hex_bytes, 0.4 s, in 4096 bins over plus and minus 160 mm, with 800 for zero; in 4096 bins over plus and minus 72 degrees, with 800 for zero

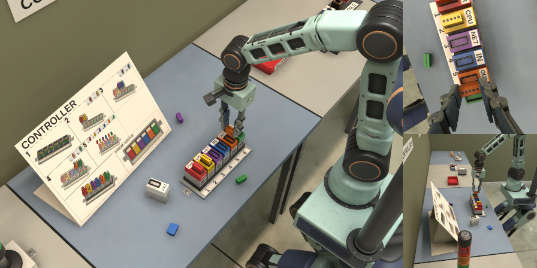R 90 1026 836, -1 100 0, -76 -1 65, 30. Base. Camera 1167, 0 79 62, 100 0 0

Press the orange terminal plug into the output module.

8177FD8DB80B7F780FFFF800800800
